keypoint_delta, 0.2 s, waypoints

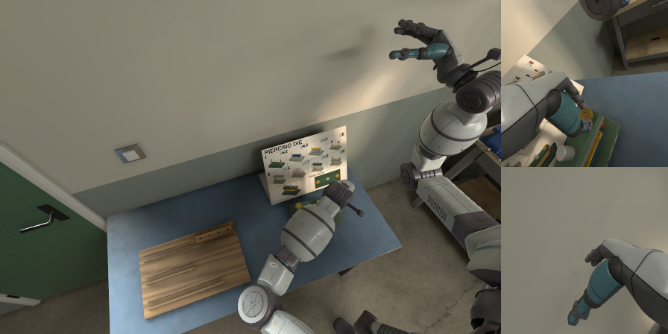R 413 415 700, -91 0 41, 41 -6 91, 119, tips 21 -14 152, 30 130 154, 6 130 155. L 359 1024 491, -1 100 -1, -55 -1 -83, 13, tips 22 -35 153, 23 -81 154, 9 -56 78. Base. Camera 1156, -2 83 55, 100 3 0

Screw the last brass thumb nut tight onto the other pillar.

R501500500t500500500i500500500m500500500 L500502502506500511499500484t500496499i500504499m500500500 B500500500
